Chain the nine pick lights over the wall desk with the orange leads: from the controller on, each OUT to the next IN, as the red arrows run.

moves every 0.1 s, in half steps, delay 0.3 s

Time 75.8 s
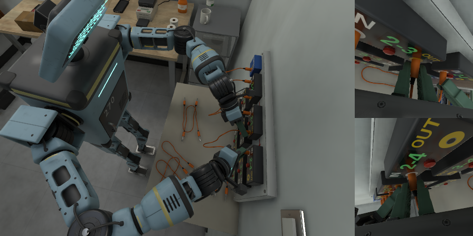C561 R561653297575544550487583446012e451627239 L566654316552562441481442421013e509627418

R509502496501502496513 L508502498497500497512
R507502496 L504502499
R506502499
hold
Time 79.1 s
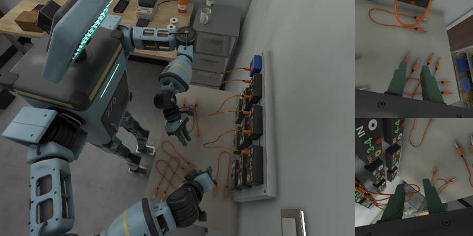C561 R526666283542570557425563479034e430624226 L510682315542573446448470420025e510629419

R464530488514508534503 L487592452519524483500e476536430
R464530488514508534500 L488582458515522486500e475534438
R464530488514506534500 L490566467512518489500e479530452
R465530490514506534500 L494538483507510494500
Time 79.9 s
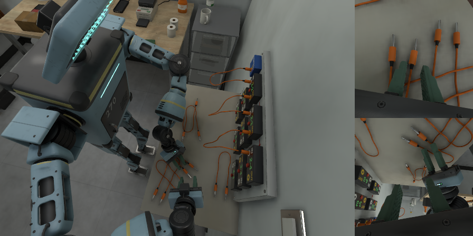C561 R509680277512570570402518499041e428629225 L505715298540578452423500436025e502643393

hold
L513518487
L525534474
L521534475500498500500
L513520485
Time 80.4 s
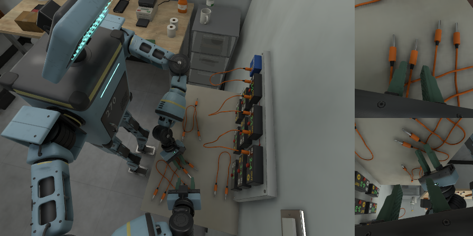C561 R509680277511569571401516500041e428629225 L505716298540578452423499436025e502644392

L505510495
hold
hold
L502502500500500500475
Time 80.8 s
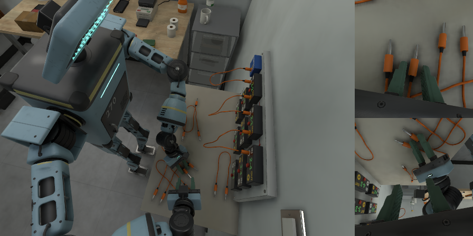C561 R509680277511569571401516500041e428629225 L509722293541578452424500435025e500648389

hold
L502502500
hold
hold
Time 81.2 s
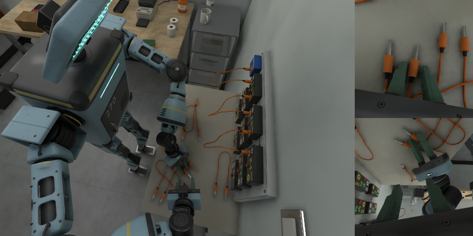C561 R509680277511569571401516500041e428629225 L509722293540578452424499435021e499648389

hold
L500464498498498500500e507472503
L495422497497498505500e515450511
L487396497490494510500e517442521
L481394496485492516500e516450525
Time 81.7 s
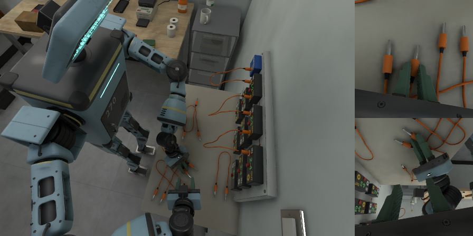C561 R509680277511569571401516500041e428629225 L509721293540578452424499435012e500646389

L480390492482490519500e514454526
L482390492480488519500e512458526
L489388488480488519500e510462524
L501386485480488519500e507464523
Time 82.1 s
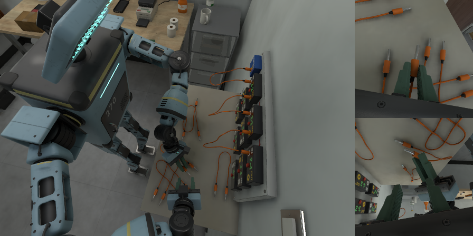C561 R509680277511569571401516500041e428629225 L507702293537577448427490432012e503637393

L513388485477488518500e507468521
L519388483477488518500e504468518
L523390482477488518500e503470514
L522388481477488516500e500472510
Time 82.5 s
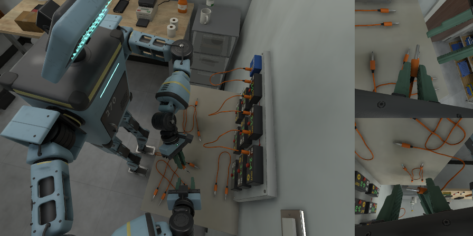C561 R509680277511569571401516500041e428629225 L505677290531573440436469429012e505628398

L522388481477488516500e499474506
L523386482475488516500e497472503
L525388482475488516500e496474501
R500500500500500502500 L525386482474488514500e493472495
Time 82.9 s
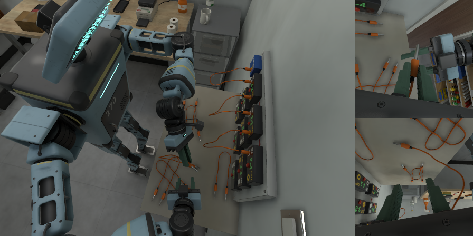C561 R509680277511569571401516500041e428629225 L509650286528565429450447432012e505620401

R493506497504502509500 L523388482474488514500e492472492
R487512495506504517500 L521390483476488512500e489470488
R478520493509506521500 L519404483478488511500e489474486
R475520491508504519500 L515422486481492508500e489478488
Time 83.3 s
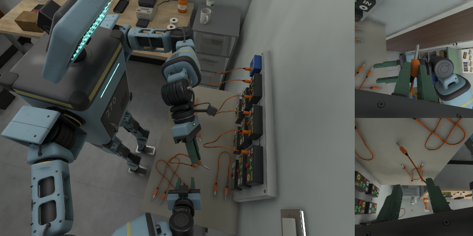C561 R509680277510569571401515500041e428629225 L515625283527554421463430439012e504613400

R484514493505502511500 L509454494489496505500
L504486499496498501500
hold
hold
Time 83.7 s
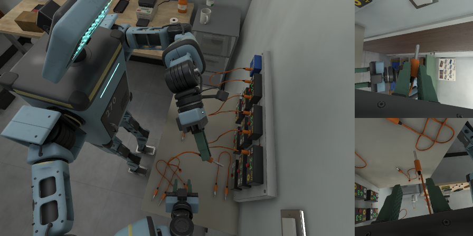C561 R504684275504566575400501504041e428631225 L518605279529544415473419448012e502609398

L500500500
hold
hold
hold
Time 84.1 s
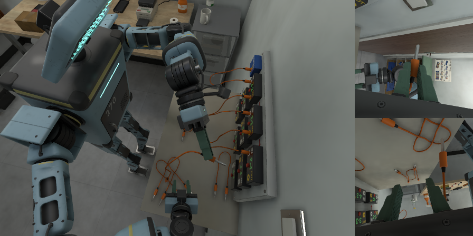C561 R504684275503566575400500504041e428631225 L518605279530544415473419449012e502609398

hold
hold
hold
hold
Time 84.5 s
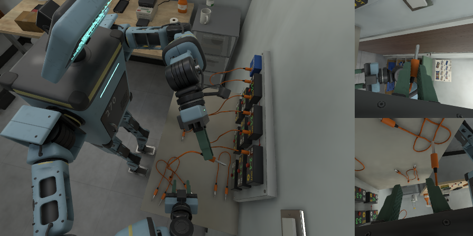C561 R504684275503566575400500504041e428631225 L518605279530544415473419448012e502609398

hold
hold
hold
hold
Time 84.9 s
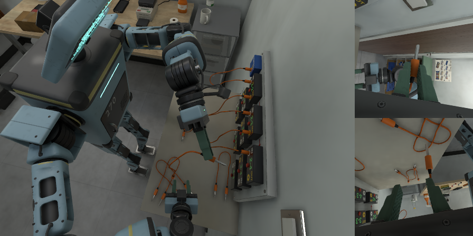C561 R504684275503566575400500504041e428631225 L518605279530544415473419448012e502609398

hold
hold
hold
hold
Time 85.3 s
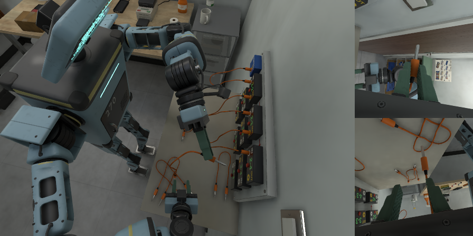C561 R504684275503566575400500504041e428631225 L518605279530544415473419448012e502609398

hold
hold
hold
hold
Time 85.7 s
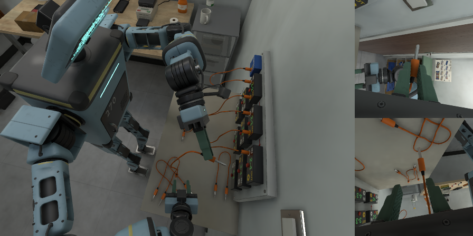C561 R504684275503566575400500504041e428631225 L518605279530544415473419448012e502609398

hold
hold
hold
hold
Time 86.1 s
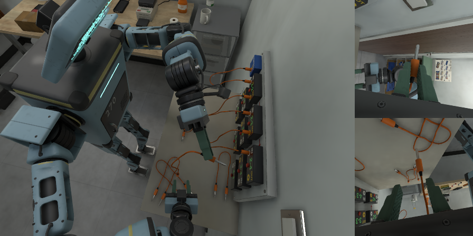C561 R504684275503566575400500504041e428631225 L518605279530544415473419448012e502609398

hold
hold
hold
hold
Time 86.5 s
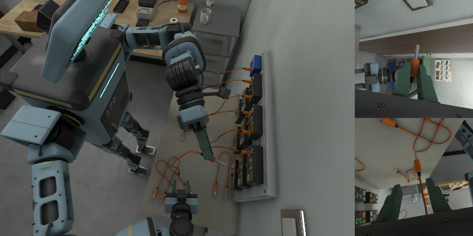C561 R504684275503566575400500504041e428631225 L518605279530544415473419448012e502609398

hold
hold
hold
hold
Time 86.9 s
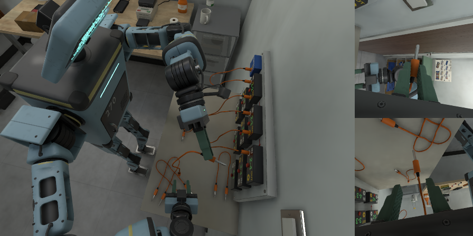C561 R504684275503566575400500504041e428631225 L518605279530544415473419448012e502609398

hold
hold
hold
hold
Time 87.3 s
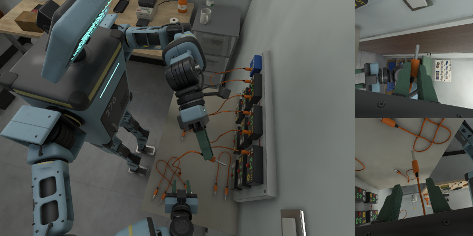C561 R504684275503566575400500504041e428631225 L518605279530544415473419448012e502609398

hold
hold
hold
R496522519496500501500
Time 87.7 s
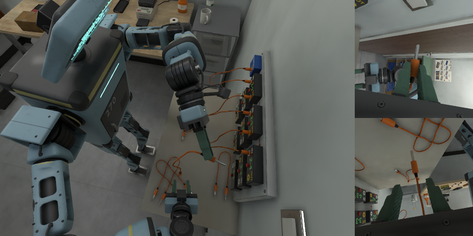C561 R504684275503566575400500504041e428631225 L518605279530544415473419448012e502609398

R495542540494500501500
R496548546496500499500
R502540543
R501532533e516504507
R501520522
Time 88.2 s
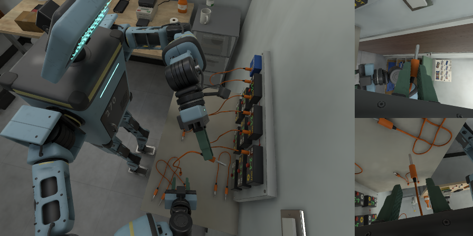C561 R503689280503568574400500504041e429632226 L518605279530544415473419448012e502609398

R500510510
hold
R500500500
R500500500500500500460
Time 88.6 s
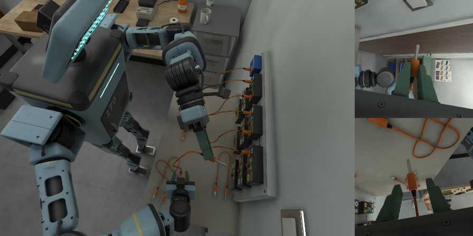C561 R504696287503568573400501504041e432634227 L519605279530544415473419448012e502609398

hold
hold
hold
hold
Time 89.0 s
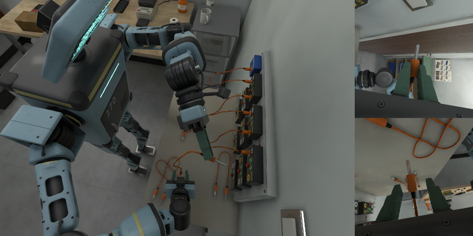C561 R504697287504568573400501504036e432634227 L518605279530544415473419448012e502609398

hold
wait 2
R508492498493496487500 L501526522500496500500
R518482496485492473500 L504552542498492500500
R519478496482490467500 L504564552498490500500
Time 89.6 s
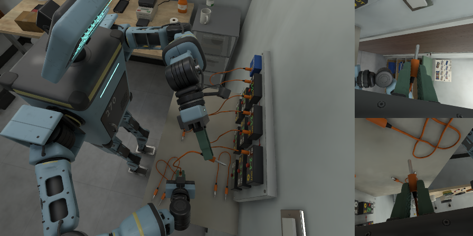C561 R504697287504568573400501504012e432634227 L518605279530544415473419448012e502609398

R519480496484490467500 L502562553498492502500
R519480494484490467500 L499562549498492502500
R519480494484490467500 L499564548500490500500e515534548
R519478494484490467500 L497564548500490500500e510532545
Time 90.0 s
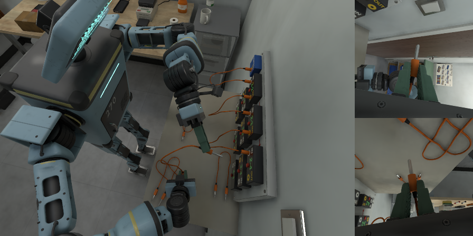C561 R507693287513574566402520497012e430632226 L519615288535543417476418448012e506614406

R519480496484490467500 L497564548498492502500e508540543
R519480496484490467500 L492562547498492502500e505544540
R517482494483490469500 L490570545500490500500e504546536
R519480494483488469500 L487568540500490500500
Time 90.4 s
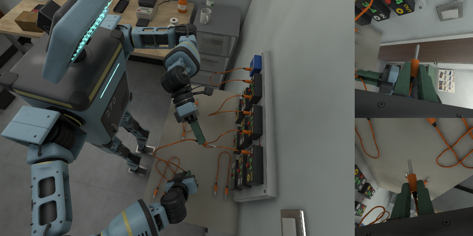C561 R511689285527576559411543486012e427630225 L519629299540542419480417447012e509622417

R519480494484488467500 L486566536498490500500
R519480494484490467500 L493566522498492500500
R517480494484490467500e487492497 L501564506500494500500e497542503
R519480496484490467500 L512550489500496500500e498528490
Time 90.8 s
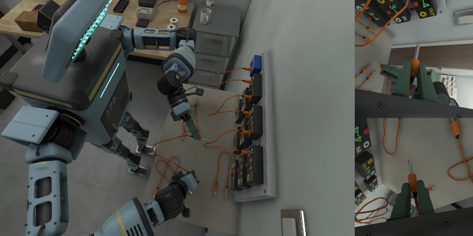C561 R515684284541575552425560472012e425628224 L516644308545542421485417447012e510633425

R519480494485490469500 L520532479e498518482
R519480494485490469500 L515518484500498502500
R519480494484490467500 L507504494
R518482496484490467500 L502500500500500500500
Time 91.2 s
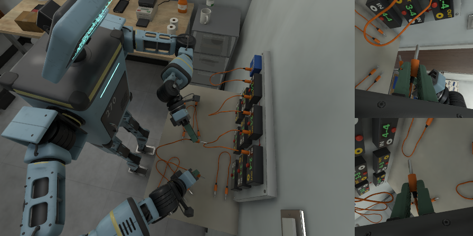C561 R520679283557568546447573457012e422627223 L518656308549541423487416447012e509643425

R519480496484490467500
R528482498484490467500 L500500500
R535490500487490468500
R547504510491492478500
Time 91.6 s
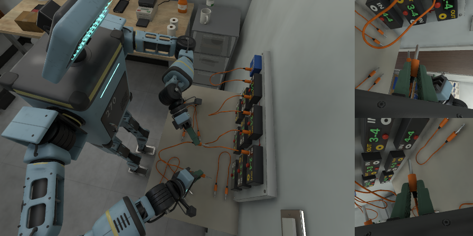C561 R523676282568559543467577446012e420628223 L519657307549541423488416447012e509643424

R553514517495496489500
R538514512
R513506503500500498500
hold
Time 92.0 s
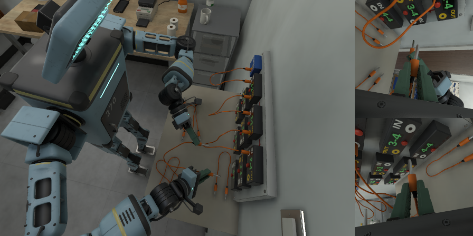C561 R532675283576549543486577437012e423630224 L519657307549541423488416447012e509643424

hold
hold
hold
R500500500
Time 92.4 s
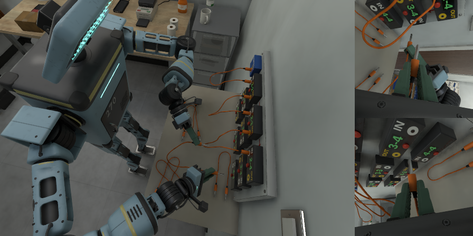C561 R535676284576548543488576437012e428631225 L519657307549541423488416447012e509643424

L500500500
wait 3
R527512484e523488509
R554520469500502500500e541488517
R560514474e541500519
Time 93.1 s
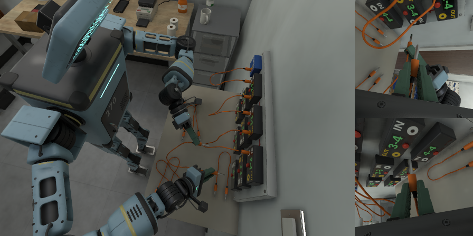C561 R535676284576548543487576437012e428631225 L519657307549541423488416447012e509643425

R548506485e532512515
R535500490 L500500500
R527500492
R525498494
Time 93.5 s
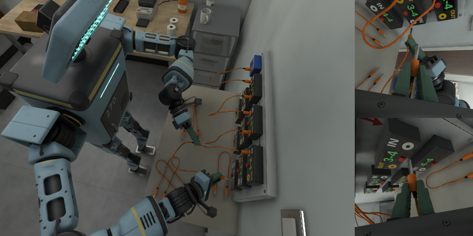C561 R545679279576548543487577437012e436631229 L519657307549541423488416447012e509643425

R525500494
R527500494
R527500494
R527500494
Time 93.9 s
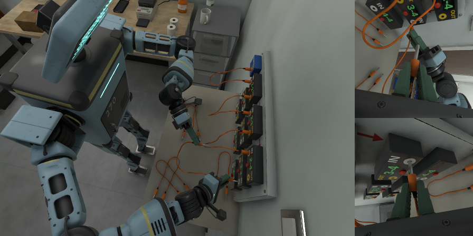C561 R551679277577548543487576437012e438633230 L519657307549541423488416447012e509643425

R529500493
R535498492
R537498491
R533498492
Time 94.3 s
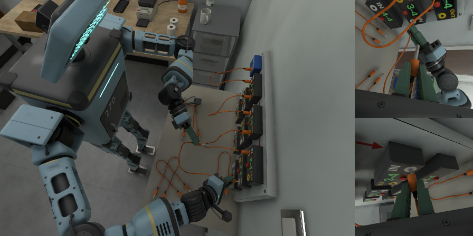C561 R554679277576549543487576437012e441636232 L518657307549541423487416447012e509643424

R531498493
hold
hold
hold
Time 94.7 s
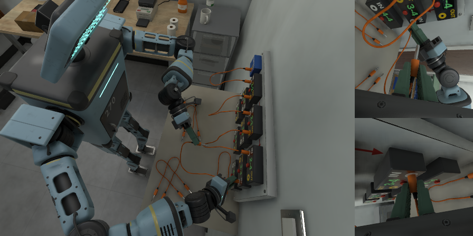C561 R557679276575550544486576437012e443638233 L518657307549541423487416447012e509643425

R516498496
R506498499499504494513
R504498499
hold
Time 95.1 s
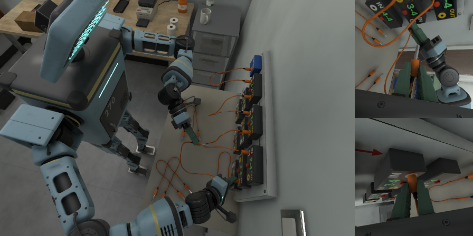C561 R557679276575550544486576437012e443637233 L518657307549541423487416447012e509643425

hold
hold
hold
hold
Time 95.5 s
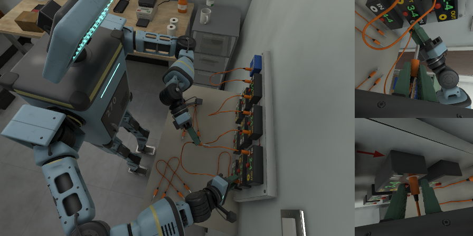C561 R558679276576548543487576437025e443637233 L520657307549541423488416447012e509643425

hold
hold
R455496502e469474480
R413490504e436452463
R394484504
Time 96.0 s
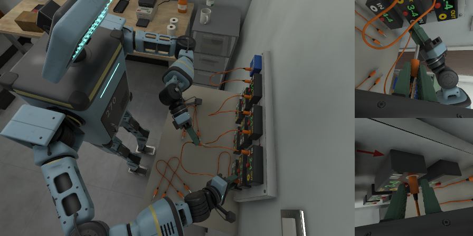C561 R557679276577548542487576437025e443637233 L519657307549541423488416447012e509643425

R393488508 L499498496
R395488508 L509484467
R397488507 L518468436
R397486505 L526464424e496468431
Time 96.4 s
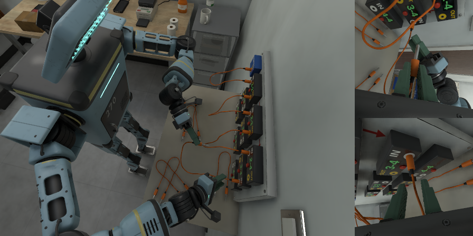C561 R542677277577548542487576437025e431629227 L519657307549541423488416447012e509643425

R396488503 L534468424e493466432
R401490496 L541476429e489476435
R412494483 L546488432e486484438
R451504464 L542500443
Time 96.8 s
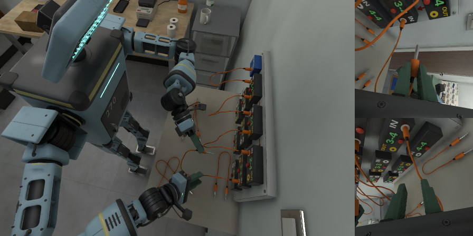C561 R520674278577548542487576437025e411629221 L523652296549542423488416447012e509639414

R491508453 L535506457
R507506468 L523508476
R506502488
hold
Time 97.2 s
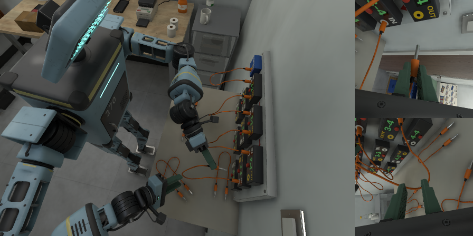C561 R502673274577548542487576437025e391632220 L531648281548542423488416447012e506635400

hold
hold
L502502500
L502502500
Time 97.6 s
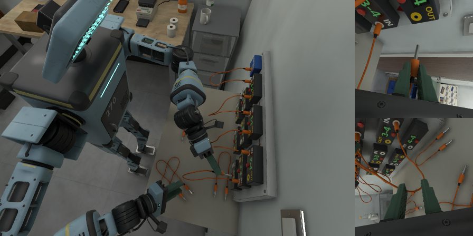C561 R503674270577548542487576437025e391632220 L534649278549541423488416447012e505635397

R500502500
L500500498
hold
hold
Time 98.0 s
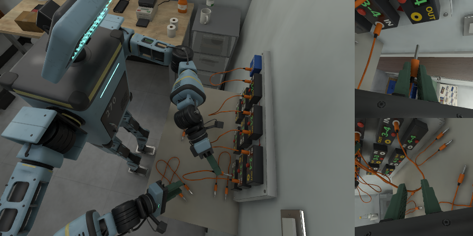C561 R503674270577548542487576437025e391632220 L535650278549541423488416447012e505635397

hold
hold
L530510503
L559518505
L564514500e499496494
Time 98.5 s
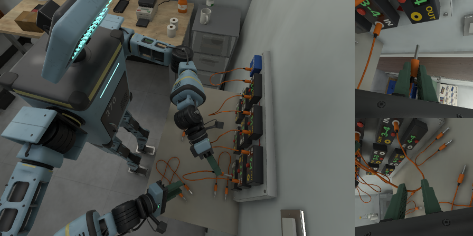C561 R503674270577548542487576437025e391632220 L535650278549541423488416447012e505635397

L550504493500502500500e497488486
L535498492e494490485
L525498494e495494487
L523498495
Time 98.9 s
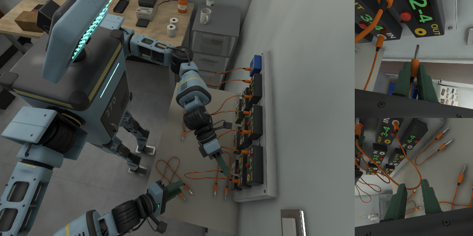C561 R503674270577548542487576437025e391632220 L544652278548542423488416447012e504636397

L526502496
L527500494
L527500494
L525500494
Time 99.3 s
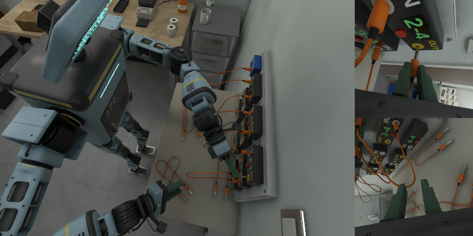C561 R503674270577548542487576437025e391632220 L551652277548542423488416447013e503634393

L525500494
L525500494
L523500495
L524500497
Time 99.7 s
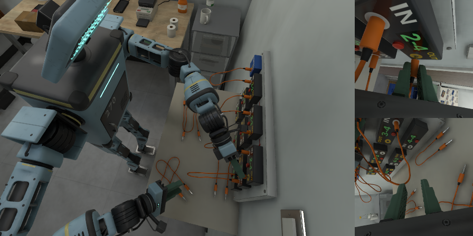C561 R503674270577548542487576437025e391632220 L555652276547542423488416447012e502634390

L528500496
hold
hold
hold
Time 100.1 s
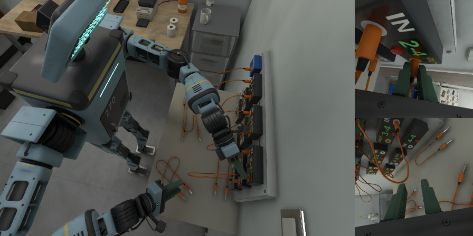C561 R502674270577548542487576437025e391632220 L556652275547543423488416447013e501634388

L516500498
L508500500497496497512
L504500499
Le500496500
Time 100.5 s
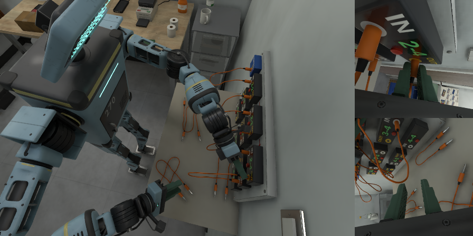C561 R502674270577548542487576437025e391632220 L556652275546543422488416447012e501634389

hold
L498498500500500498500
hold
hold
